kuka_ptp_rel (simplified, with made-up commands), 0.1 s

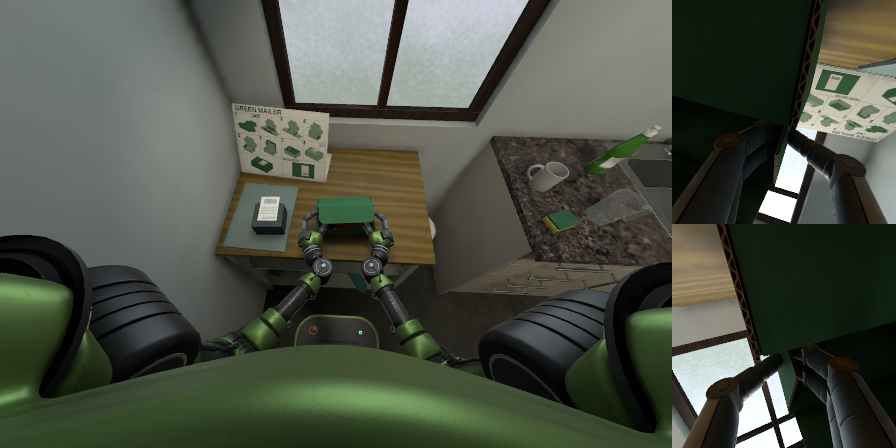R joints -25 -15 89 -100 -48 22, 548 -113 110, 95 30 -1, -30 95 9, 1, tips 0 -9 145, 12 9 147, -12 9 146. L joints -35 -13 88 -94 -65 19, 537 90 112, 98 -18 -1, 18 98 -8, 0, tips 0 10 144, 12 -3 145, -12 -7 145. Torso joints 677. Base. Camera 96 3 864, 47 2 -88, 4 -100 0

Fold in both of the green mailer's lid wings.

R: GRIP(6.4)
R: SET_thumb({thumb_x 0.0, thumb_y -1.9, thumb_z 0.1})
R: SET_index({index_x 0.0, index_y 1.7, index_z 0.1})
R: SET_middle({middle_x 0.0, middle_y 2.0, middle_z 0.1})
